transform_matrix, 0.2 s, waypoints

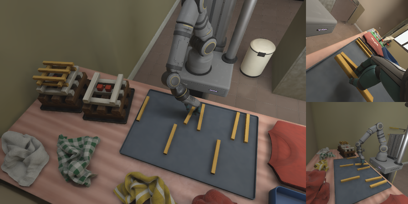R 372 33 40, 1 0 -100, 2 100 0, 10, tips 14 28 104, 15 51 105, 4 50 105. Base. Camera 904 56 790, -56 -23 -80, -34 94 -3
matrix: -1.000 0.024 0.008 0.372 0.024 1.000 -0.001 0.033 -0.008 0.000 -1.000 0.040; gripper: 0.010; thumb: 0.014 0.028 0.104; index: 0.015 0.051 0.105; middle: 0.004 0.050 0.105
base: 0.000 0.000 0.000

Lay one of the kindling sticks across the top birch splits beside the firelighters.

matrix: -0.959 0.283 0.001 0.371 0.283 0.959 0.003 -0.053 0.000 0.003 -1.000 0.110; gripper: 0.000; thumb: 0.013 0.043 0.098; index: 0.017 0.040 0.101; middle: 0.003 0.045 0.102
base: 0.001 0.000 0.000
